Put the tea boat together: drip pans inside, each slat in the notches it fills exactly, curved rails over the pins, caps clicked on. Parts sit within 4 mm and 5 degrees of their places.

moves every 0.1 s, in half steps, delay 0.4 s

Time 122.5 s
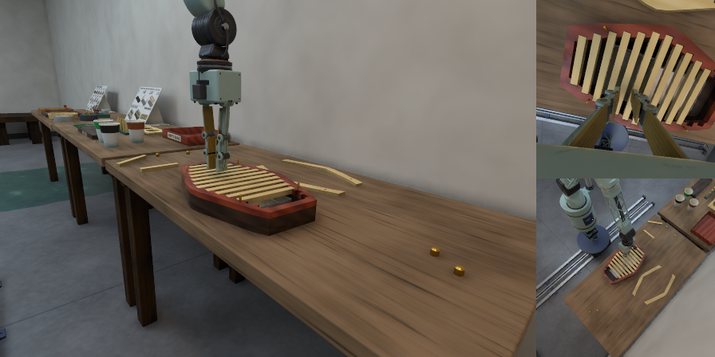C517 R465552459501600499574499433028e420365423

R420502571502488504500
R420500573502488504500
R420500573502488504500
R420500571502490504500
R418500571502490502500
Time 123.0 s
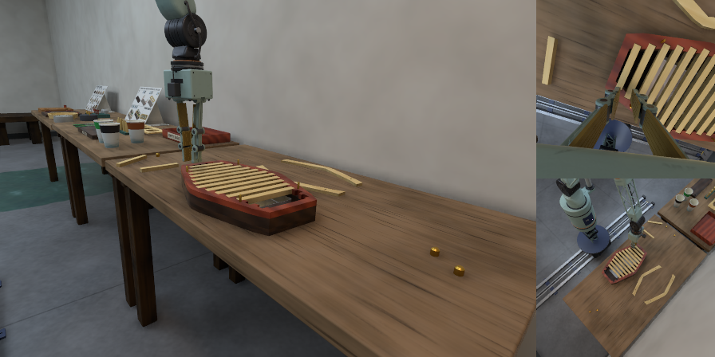C517 R443552479501600499581498441028e405364436

R420500573502488502500
R420502573502488504500
R422502571502488504500
R420502571502488502500
R420504571502488502500
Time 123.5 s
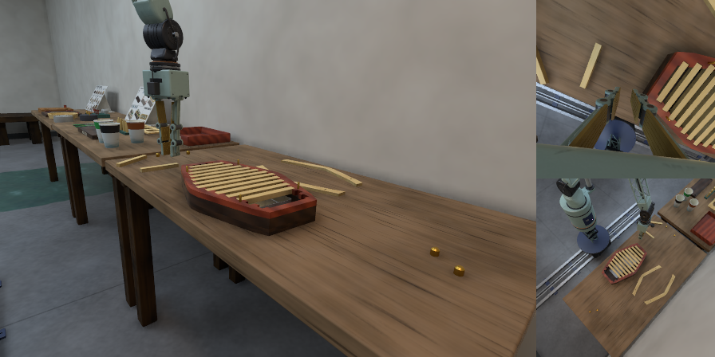C517 R421552498501600499587498450028e390365448

R420506573502490504500
R422508571502490504500
R422510571502488502500
R422514571504488502500
R429518564504490502500
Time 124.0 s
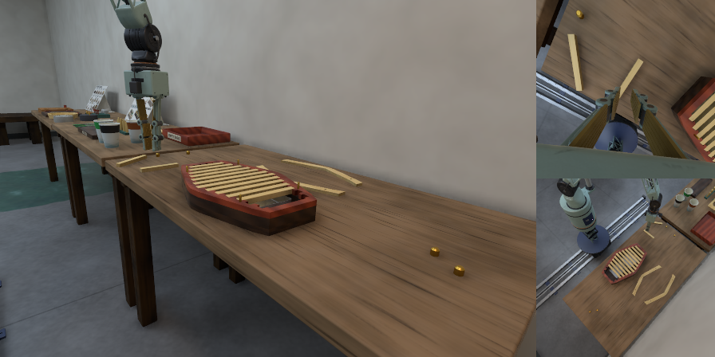C517 R399553518501600499592498461028e375369459

R440524553502492502500
R457528540502494504500
R472532526504496504500
R487528511
R496518504
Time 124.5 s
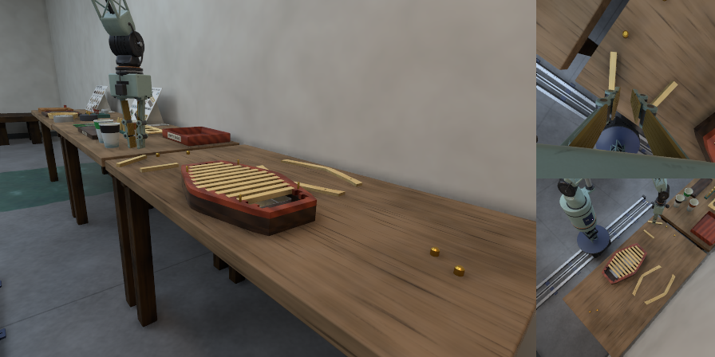C517 R378556537501600499595498470028e361376470

R502508500
hold
hold
hold
R500510500
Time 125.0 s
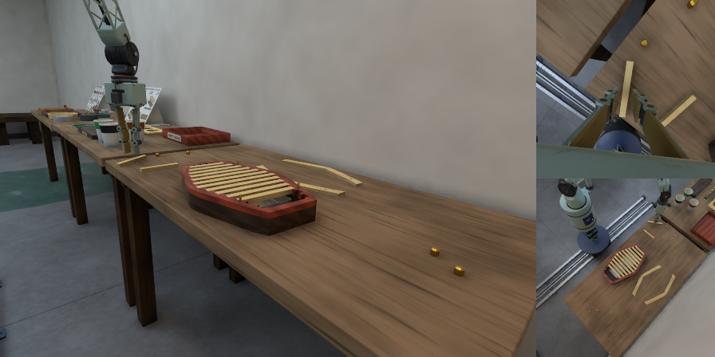C517 R371563543500600499596500473028e357382476

R500522500
R502528500
R502526500
R500518500
R500512500
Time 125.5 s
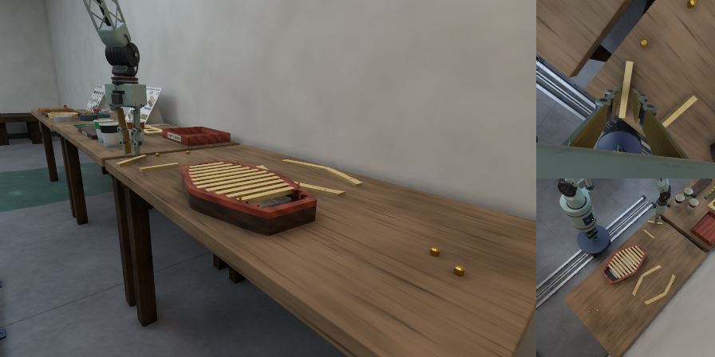C517 R371564543500600500596500473028e358383476

R500504500
hold
R500500500500500500472
hold
hold
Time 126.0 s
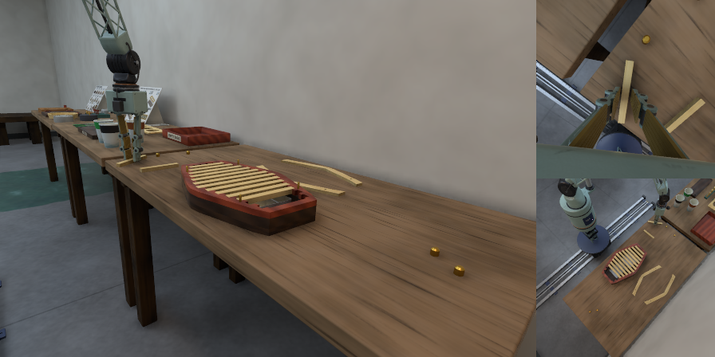C517 R371570543500600500596500473028e359387479

hold
hold
hold
R500486500
R502466498
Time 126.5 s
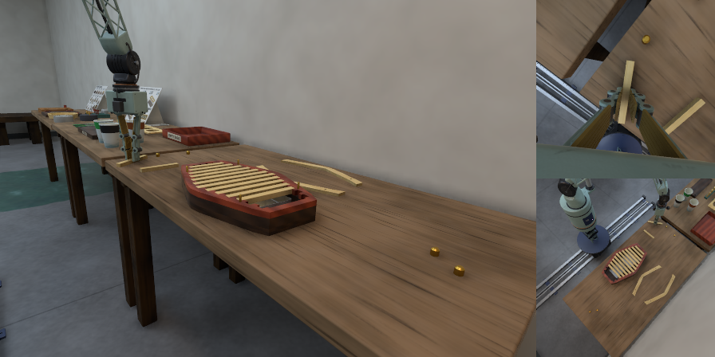C517 R371570543500600500596500473017e359387479

R511436489500502500500
R524418478
R543418460498506500500
R560430449496508500500
R571446436496510500500
R578456429496512500500
